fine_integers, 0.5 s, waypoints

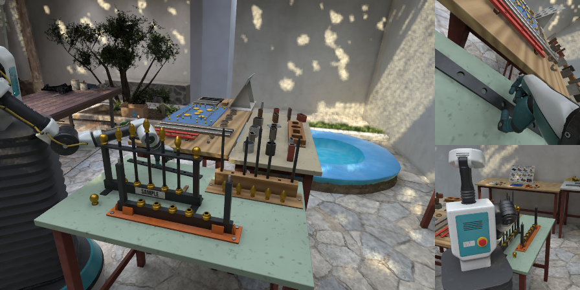R 622 -121 17, 6 -6 -100, 72 69 1, 24, tips 16 20 106, 17 74 107, 6 43 74, -10 40 66, -21 39 60. Base. Camera 389 -1231 585, 40 84 -38, 91 -41 4
62205,-12126,1699,11993,28173,-423,2413,1609,1968,10633,1656,7422,10748,623,4340,7424,-969,4026,6612,-2141,3931,5994,0,0,0

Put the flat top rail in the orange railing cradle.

62056,-12303,-754,11975,28107,-223,2388,1605,1964,10627,1658,7371,10774,623,4336,7360,-970,4028,6621,-2100,3961,5969,13,11,-2
